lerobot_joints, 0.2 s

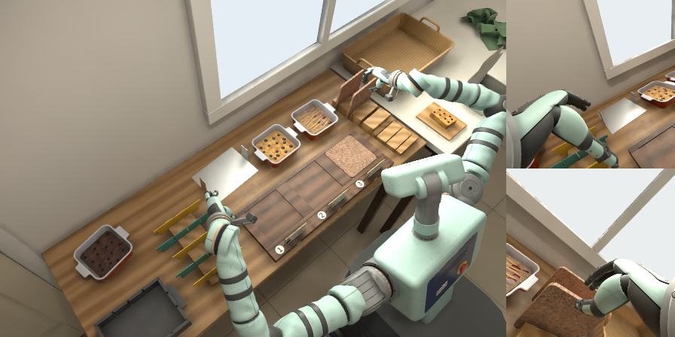R joints 130 101 -88 115 -131 70 -136, 614 -325 180, 38 4 -92, 92 -16 37, 27, tips 13 20 104, 18 59 105, 4 60 105. L joints 31 99 30 94 136 -89 54, 531 391 233, 16 -45 -88, -98 0 -17, 81, tips 13 10 103, 18 -89 104, 3 -89 105. Torso joints 89. Base. Camera 97 646 1217, 41 -34 -85, -64 -77 0
{"right_j1.pos": 130.5, "right_j2.pos": 100.5, "right_j3.pos": -88.1, "right_j4.pos": 115.0, "right_j5.pos": -131.4, "right_j6.pos": 70.3, "right_j7.pos": -136.3, "right_grip.pos": 34, "right_thumb_x.pos": 12.7, "right_thumb_y.pos": 19.7, "right_thumb_z.pos": 104.3, "right_index_x.pos": 17.7, "right_index_y.pos": 59.1, "right_index_z.pos": 105.0, "right_middle_x.pos": 3.8, "right_middle_y.pos": 59.6, "right_middle_z.pos": 105.2, "left_j1.pos": 31.2, "left_j2.pos": 99.3, "left_j3.pos": 29.6, "left_j4.pos": 94.4, "left_j5.pos": 135.6, "left_j6.pos": -88.5, "left_j7.pos": 54.0, "left_grip.pos": 100, "left_thumb_x.pos": 12.7, "left_thumb_y.pos": 10.3, "left_thumb_z.pos": 103.3, "left_index_x.pos": 17.8, "left_index_y.pos": -89.0, "left_index_z.pos": 104.3, "left_middle_x.pos": 3.4, "left_middle_y.pos": -89.5, "left_middle_z.pos": 105.3, "t1.pos": 89.2, "forward.pos": 0.0, "left.pos": 0.0, "turn_left.pos": 0.0}

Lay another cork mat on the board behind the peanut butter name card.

{"right_j1.pos": 128.4, "right_j2.pos": 102.3, "right_j3.pos": -87.9, "right_j4.pos": 113.6, "right_j5.pos": -128.9, "right_j6.pos": 60.5, "right_j7.pos": -140.9, "right_grip.pos": 33, "right_thumb_x.pos": 12.9, "right_thumb_y.pos": 19.7, "right_thumb_z.pos": 104.3, "right_index_x.pos": 17.7, "right_index_y.pos": 59.2, "right_index_z.pos": 105.0, "right_middle_x.pos": 3.9, "right_middle_y.pos": 59.6, "right_middle_z.pos": 105.2, "left_j1.pos": 31.2, "left_j2.pos": 99.3, "left_j3.pos": 29.6, "left_j4.pos": 94.4, "left_j5.pos": 135.6, "left_j6.pos": -88.5, "left_j7.pos": 54.0, "left_grip.pos": 100, "left_thumb_x.pos": 12.7, "left_thumb_y.pos": 10.2, "left_thumb_z.pos": 103.3, "left_index_x.pos": 17.8, "left_index_y.pos": -89.0, "left_index_z.pos": 104.3, "left_middle_x.pos": 3.4, "left_middle_y.pos": -89.4, "left_middle_z.pos": 105.3, "t1.pos": 89.1, "forward.pos": -0.1, "left.pos": 0.1, "turn_left.pos": 0.0}
